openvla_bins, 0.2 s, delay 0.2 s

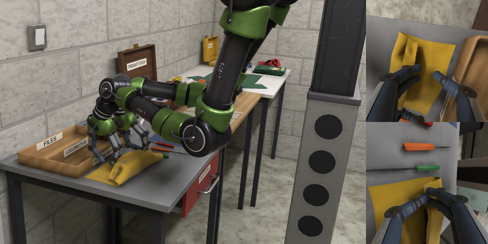R -142 93 1357, 56 83 4, 74 -48 -46, 0, tips 0 -5 142, 12 7 144, -12 6 144. L -244 119 1240, 12 96 27, -95 3 32, 22, tips 0 20 145, 12 -19 147, -12 -19 146. Base. Camera 1381, 5 -94 -33

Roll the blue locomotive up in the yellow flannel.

128 127 128 129 127 132 47 128 125 129 128 131 129 128 130 129 128 126 127 128 128 128 47 128 128 128 128 128 128 128 128 128 128 128 128
